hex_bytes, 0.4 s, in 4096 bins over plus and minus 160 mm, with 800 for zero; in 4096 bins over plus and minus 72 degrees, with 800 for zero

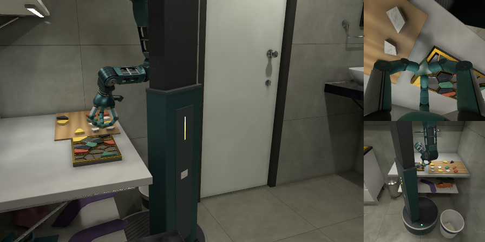R -350 407 1251, -12 99 -5, 35 0 -94, 23, tips 0 -20 136, 16 9 137, -17 10 136. Base. Camera 470, 0 29 96, 100 -1 0

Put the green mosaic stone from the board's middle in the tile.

8839ED87E7DC8B14E6F22800800800800800800800800800800800800
